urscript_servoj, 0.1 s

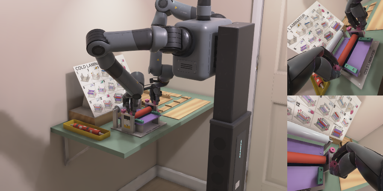R joints 114 17 -137 118 -121 57 -14, 388 -121 122, 0 0 -100, 86 -51 0, 22, tips 16 26 123, 25 64 125, 6 64 124, -13 40 66. L joints 77 63 -129 130 -8 -45 108, 388 87 122, -1 0 -100, -86 50 1, 18, tips 17 -28 124, 25 -63 125, 6 -63 125, -13 -40 66. Torso joints 759. Base. Camera -739 1518 799, 56 -77 -31, -80 -59 0
servoj([1.9879, 0.2959, -2.3864, 2.0633, -2.1171, 0.9986, -0.2499]) # right
rq_move(198) # right
set_thumb([0.016, 0.026, 0.123]) # right
set_index([0.025, 0.064, 0.125]) # right
set_middle([0.006, 0.064, 0.124]) # right
set_ring([-0.013, 0.040, 0.066]) # right
servoj([1.3476, 1.1062, -2.2520, 2.2769, -0.1405, -0.7865, 1.8919]) # left
rq_move(207) # left
set_thumb([0.017, -0.028, 0.124]) # left
set_index([0.025, -0.063, 0.125]) # left
set_middle([0.006, -0.063, 0.125]) # left
set_ring([-0.013, -0.040, 0.066]) # left
set_torso([0.759])
set_base([0.000, 0.000, 0.0000])

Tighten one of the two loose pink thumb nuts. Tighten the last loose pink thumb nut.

servoj([1.9817, 0.2938, -2.3822, 2.0537, -2.1014, 1.0035, -0.2496]) # right
rq_move(255) # right
set_thumb([0.020, 0.056, 0.113]) # right
set_index([0.024, 0.050, 0.120]) # right
set_middle([0.006, 0.053, 0.119]) # right
set_ring([-0.013, 0.041, 0.064]) # right
servoj([1.3221, 1.1173, -2.2300, 2.2699, -0.1433, -0.7722, 1.8624]) # left
rq_move(254) # left
set_thumb([0.022, -0.067, 0.106]) # left
set_index([0.024, -0.045, 0.118]) # left
set_middle([0.006, -0.045, 0.116]) # left
set_ring([-0.013, -0.040, 0.063]) # left
set_torso([0.760])
set_base([0.000, 0.000, 0.0002])
